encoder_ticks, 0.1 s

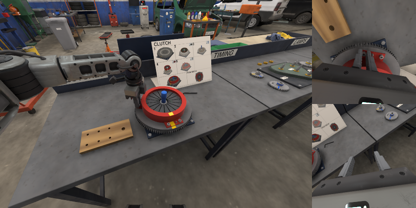R joints 96 123 -84 120 -89 52 3, 344 -530 228, 76 -7 -64, -9 -100 0, 60. L joints 90 23 -96 81 -89 84 136, 501 88 75, 0 0 -100, 98 -21 0, 13. Torso joints 423. Base. Head 0 44. Camera 122 0 440, 72 0 -70, 0 -100 0
3141,3450,1097,3417,1032,2635,2080,60,3073,2308,952,2966,1037,3003,3591,13,423,0,0,2048,2048,2549

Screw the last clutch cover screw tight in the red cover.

3141,3450,1097,3417,1032,2635,2080,60,3072,2308,952,2966,1037,3003,3589,27,423,0,0,2048,2049,2549
